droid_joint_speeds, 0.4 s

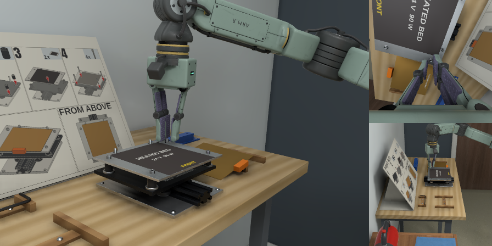R joints -17 105 -81 78 -78 102 -48, 539 486 85, 1 0 -100, 57 82 1, 13. Torso joints 584. Base. Camera -159 628 259, 95 -24 -21, -23 -97 5

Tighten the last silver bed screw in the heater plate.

[-0.04, 0.01, -0.02, -0.06, 0.01, 0.00, -2.26, 0.90, 0.000, 0.000, 0.000, 0.000]
